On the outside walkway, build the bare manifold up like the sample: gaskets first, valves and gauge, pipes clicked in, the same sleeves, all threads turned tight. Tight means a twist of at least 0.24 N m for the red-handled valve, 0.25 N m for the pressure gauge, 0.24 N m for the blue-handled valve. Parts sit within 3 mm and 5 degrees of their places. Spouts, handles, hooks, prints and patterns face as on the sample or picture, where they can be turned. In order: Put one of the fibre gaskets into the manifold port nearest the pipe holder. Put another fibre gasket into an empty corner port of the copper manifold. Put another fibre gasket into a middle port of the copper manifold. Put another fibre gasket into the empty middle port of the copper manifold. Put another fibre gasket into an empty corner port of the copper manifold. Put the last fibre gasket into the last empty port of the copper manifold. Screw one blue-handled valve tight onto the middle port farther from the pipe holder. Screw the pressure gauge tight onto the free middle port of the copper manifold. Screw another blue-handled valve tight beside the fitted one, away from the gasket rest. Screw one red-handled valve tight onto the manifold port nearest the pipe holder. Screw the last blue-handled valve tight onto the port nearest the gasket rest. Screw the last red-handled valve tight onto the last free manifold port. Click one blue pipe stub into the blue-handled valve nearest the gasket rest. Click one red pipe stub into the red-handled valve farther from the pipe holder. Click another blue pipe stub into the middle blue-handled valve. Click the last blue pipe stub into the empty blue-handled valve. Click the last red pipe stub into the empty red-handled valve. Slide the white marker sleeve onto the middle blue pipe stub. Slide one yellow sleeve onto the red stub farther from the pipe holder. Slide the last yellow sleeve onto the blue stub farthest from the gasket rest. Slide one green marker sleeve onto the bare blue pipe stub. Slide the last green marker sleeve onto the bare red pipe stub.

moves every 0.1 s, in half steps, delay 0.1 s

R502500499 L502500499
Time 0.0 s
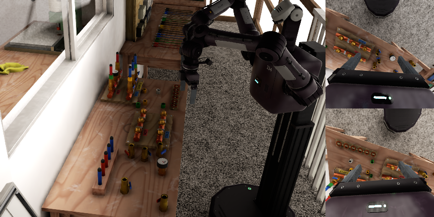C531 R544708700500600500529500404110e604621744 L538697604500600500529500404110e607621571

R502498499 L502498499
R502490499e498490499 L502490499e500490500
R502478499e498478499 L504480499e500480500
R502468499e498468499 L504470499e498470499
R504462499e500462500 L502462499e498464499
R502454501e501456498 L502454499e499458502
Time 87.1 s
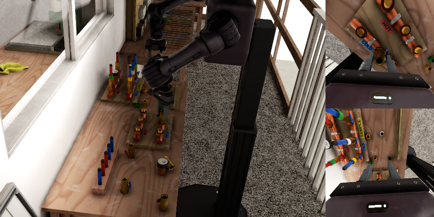C531 R502714729500600500600500490046e557622770 L515748647500600500431500572037e503658577

L502500501500392500462e499498502
L503500497500432500500
hold
L502502499500496500500
hold
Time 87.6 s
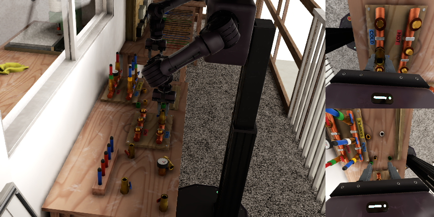C531 R502714729500600500600500490046e557622770 L515748647500600500402500517026e503658578

hold
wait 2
L502500501500550500500
L502500501500598500500e478468513
L502500501500614500500
L502500501500616500500
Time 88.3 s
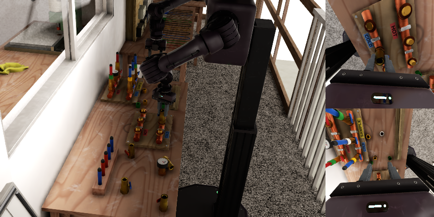C531 R502714728500600500600500490046e557622770 L515748647500600500420500560025e501655579

L502500501500616500500
L502500501500618500500e479460523
L502500501500618500500
L502500501500616500500
L502500501500616500500
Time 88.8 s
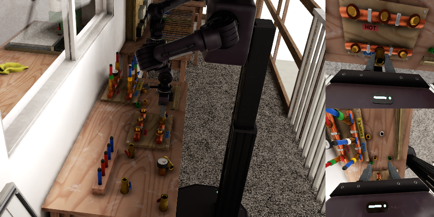C531 R502714728500600500600500490046e557622770 L515748647500600500517500599025e496645584

L502500501500616500500e485456533
L502500501500616500500
L502500501500618500500
L502500501500616500500
L502500501500616500500e498478522
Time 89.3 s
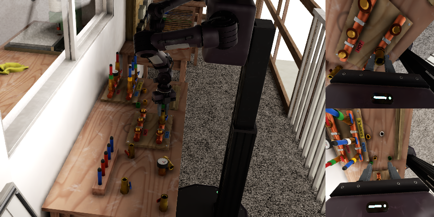C531 R502714729500600500600500490046e557622770 L515748647500600500596500529025e492634592

L502500501500616500500e500496506
L502500501500618500500e501502502
L502500501500616500500e501504502
L502500501500616500500e500494508
L502500501500616500500
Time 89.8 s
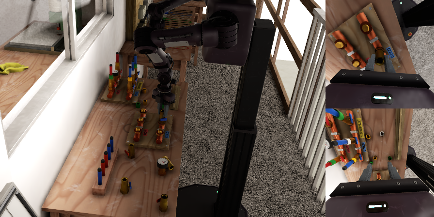C531 R502714729500600500600500490046e557622770 L515748647500600500570500429025e492631595

L502500501500610500512
L502500501500568500500
L502500501500524500500
hold
hold
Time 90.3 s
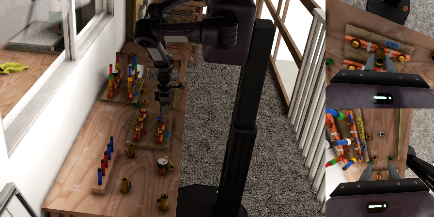C531 R502714729500600500600500490046e557622770 L515748648500600500514500401035e492626600

hold
L503502497500492500500
L503502497500452500500
L501500498500408500500
L501500498500386500500
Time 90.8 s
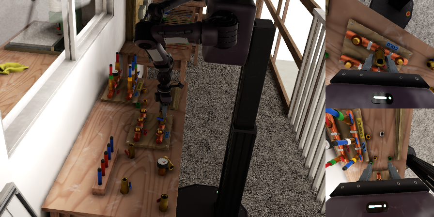C531 R502714729500600500600500490046e557622770 L515749648501600500538500407037e492627599

L501500498499384502500
L501500498499384502500
L502502499500384500500
L502502499500384500500
L501500498500384500500
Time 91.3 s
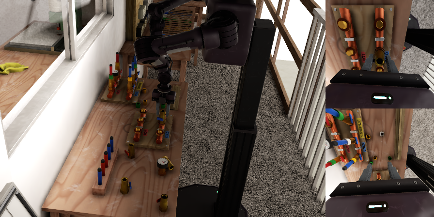C531 R502714729500600500600500490046e557622770 L515749648501600500600499492037e493639589

L501500498500384500500
L502502499499384502500
L502502499499384502500
L502500499500384500500
L502500499500384500500
